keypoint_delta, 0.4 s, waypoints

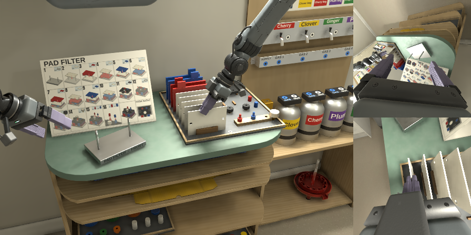R 94 624 1100, -54 83 -15, -27 0 96, 3. L -347 492 779, 49 73 47, -87 43 25, 94. Base. Camera 735, -1 51 86, 100 1 0

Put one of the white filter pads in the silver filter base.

R516398415474487590477471577 L500500500 B500500500
